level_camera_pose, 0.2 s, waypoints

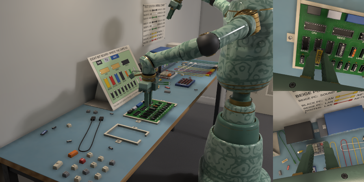R 231 158 1954, -37 91 21, 48 -1 88, 22. L 58 505 1210, 0 100 1, 51 -1 86, 14. Base. Camera 574, 0 34 94, 100 0 0
R558539738463591521548499588022 L515626552500600501551499586014 B500500500

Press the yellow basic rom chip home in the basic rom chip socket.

R558539738464591521548499588021 L510631546500600500549500587000
